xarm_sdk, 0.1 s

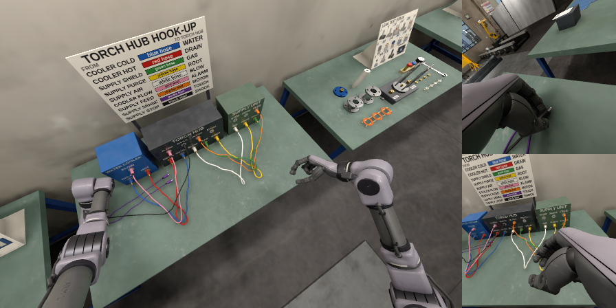R 422 -241 279, -29 63 -72, 95 27 -15, 23, tips 15 28 125, 22 66 125, 5 66 125, -11 40 66, -27 38 59. L 296 630 15, 0 7 -100, 99 -12 -1, 13, tips 15 -32 125, 22 -60 126, 5 -60 125, -11 -40 66, -27 -38 59. Base. Head 0 64. Camera 222 0 874, 44 0 -90, 0 -100 0
right.set_servo_cartesian([421.7, -241.5, 279.0, -168.5, -43.0, 97.9])
right.set_gripper_position(203)
right.move_thumb(15.0, 27.7, 124.6)
right.move_index(22.1, 65.5, 125.2)
right.move_middle(5.0, 65.9, 125.4)
right.move_ring(-11.3, 39.8, 65.5)
right.move_little(-27.1, 37.7, 59.2)
left.set_servo_cartesian([295.6, 629.7, 15.2, -179.3, -4.2, 83.2])
left.set_gripper_position(118)
left.move_thumb(15.4, -31.6, 125.0)
left.move_index(21.6, -59.9, 126.2)
left.move_middle(5.0, -60.0, 125.0)
left.move_ring(-11.3, -40.0, 65.6)
left.move_little(-27.1, -37.6, 59.2)
base.move(0.0, 0.0, 0.0)
head.move(0.0, 63.9)

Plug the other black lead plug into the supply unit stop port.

right.set_servo_cartesian([421.4, -242.0, 279.1, -168.5, -43.0, 97.9])
right.set_gripper_position(205)
right.move_thumb(15.1, 27.8, 124.6)
right.move_index(22.2, 65.4, 125.2)
right.move_middle(5.0, 66.0, 125.0)
right.move_ring(-11.5, 39.7, 65.6)
right.move_little(-27.4, 37.7, 58.8)
left.set_servo_cartesian([293.1, 628.0, 12.8, -179.1, -3.9, 83.0])
left.set_gripper_position(102)
left.move_thumb(15.4, -32.0, 124.6)
left.move_index(21.7, -60.3, 125.7)
left.move_middle(5.0, -55.5, 125.1)
left.move_ring(-11.4, -40.0, 65.7)
left.move_little(-27.4, -37.6, 58.8)
base.move(-0.2, -0.1, 0.0)
head.move(0.1, 63.9)
